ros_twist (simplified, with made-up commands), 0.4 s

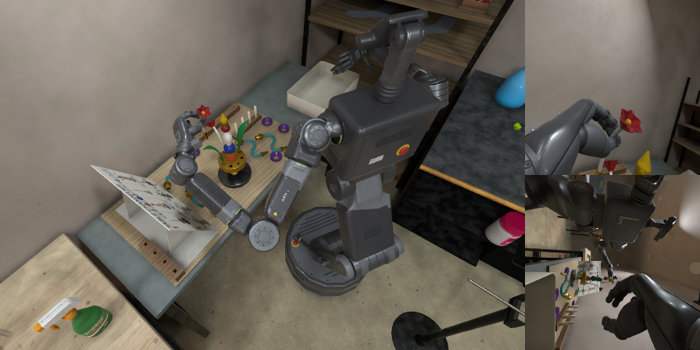R 484 -170 1082, 21 89 -40, -83 38 42, 23, tips 15 28 125, 24 65 125, 6 65 125, -10 41 65, -21 39 59. L 260 509 1229, 61 -74 -29, -75 -43 -49, 2, tips 15 -39 124, 23 -55 125, 6 -56 125, -10 -43 56, -22 -42 51. Base. Camera -502 563 1876, 56 -19 -80, -38 -92 -4

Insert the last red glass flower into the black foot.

right_twist: {linear: {x: -0.001, y: -0.002, z: 0.000}, angular: {x: 0.00, y: 0.00, z: 0.00}}
right_gripper: {position: 0.023}
right_thumb: {thumb_x: 0.000, thumb_y: 0.000, thumb_z: 0.000}
right_index: {index_x: 0.000, index_y: 0.000, index_z: 0.000}
right_middle: {middle_x: 0.000, middle_y: 0.000, middle_z: 0.000}
right_ring: {ring_x: 0.000, ring_y: 0.000, ring_z: 0.000}
right_little: {little_x: 0.000, little_y: 0.000, little_z: 0.000}
left_twist: {linear: {x: -0.130, y: -0.161, z: -0.083}, angular: {x: 0.01, y: 0.01, z: -0.12}}
left_gripper: {position: 0.000}
left_thumb: {thumb_x: 0.000, thumb_y: 0.000, thumb_z: 0.000}
left_index: {index_x: 0.000, index_y: 0.000, index_z: 0.000}
left_middle: {middle_x: 0.000, middle_y: 0.000, middle_z: 0.000}
left_ring: {ring_x: 0.000, ring_y: 0.000, ring_z: 0.000}
left_little: {little_x: 0.000, little_y: 0.000, little_z: 0.000}
cmd_vel: {linear: {x: 0.000, y: 0.000}, angular: {z: 0.000}}
